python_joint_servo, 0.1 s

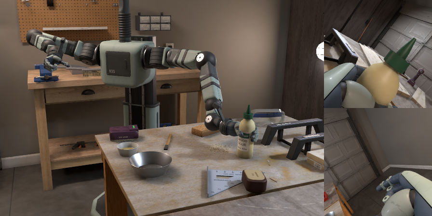R joints 127 59 60 133 12 28 15, 497 -56 281, 25 93 -26, 97 -26 0, 41, tips 12 2 105, 12 75 106, 5 37 62, -9 34 56. L joints 110 68 11 70 -5 60 55, 490 746 94, 90 43 -1, 43 -90 -1, 26, tips 15 -10 106, 18 -52 103, 4 -46 104, -10 -51 102. Torso joints 707. Camera 1644 952 495, -88 -41 -26, -42 91 0
right.servo_j([2.213, 1.030, 1.048, 2.322, 0.204, 0.491, 0.257])
right.gripper.move(0.041)
right.move_thumb(0.012, 0.002, 0.105)
right.move_index(0.012, 0.075, 0.106)
right.move_middle(0.005, 0.037, 0.062)
right.move_ring(-0.009, 0.034, 0.056)
left.servo_j([1.923, 1.190, 0.187, 1.225, -0.090, 1.055, 0.966])
left.gripper.move(0.026)
left.move_thumb(0.015, -0.010, 0.106)
left.move_index(0.018, -0.052, 0.103)
left.move_middle(0.004, -0.046, 0.104)
left.move_ring(-0.010, -0.051, 0.102)
torso.move(0.707)

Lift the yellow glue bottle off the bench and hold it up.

right.move_thumb(0.012, 0.003, 0.105)
right.move_ring(-0.008, 0.034, 0.056)
left.servo_j([1.921, 1.190, 0.187, 1.223, -0.091, 1.053, 0.966])
left.gripper.move(0.011)
left.move_thumb(0.015, -0.050, 0.096)
left.move_index(0.016, -0.030, 0.093)
left.move_middle(0.004, -0.032, 0.095)
left.move_ring(-0.010, -0.044, 0.099)
